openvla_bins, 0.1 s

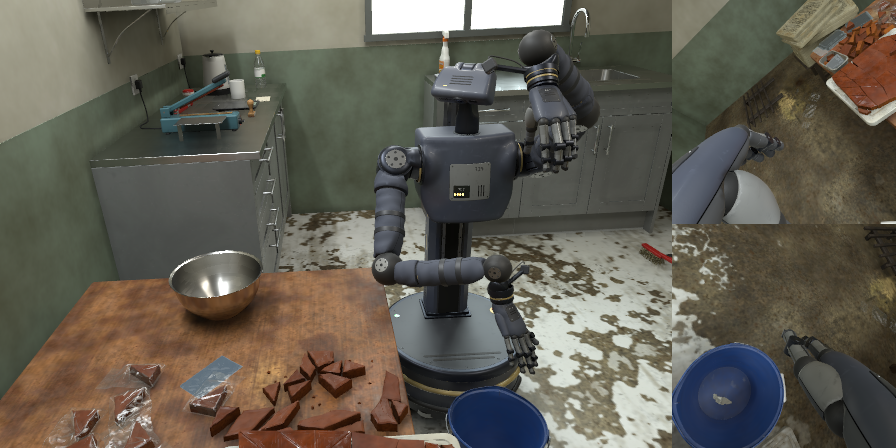R 452 320 1384, -14 74 65, 52 62 -59, 28, tips 58 103 73, 26 141 99, 4 152 103, -17 139 103, -41 117 91. L 405 -134 1026, 5 91 42, -3 -42 91, 96, tips 15 12 123, 21 -106 124, 4 -106 125, -13 -107 122, -28 -104 102. Camera 1433, -5 -91 -42

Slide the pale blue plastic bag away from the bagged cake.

124 124 125 127 129 128 77 128 128 128 128 128 128 128 128 128 128 128 128 128 129 127 128 128 128 128 128 128 255 128 128 128 128 128 128 128 128 128 128 128 128 128 128 128
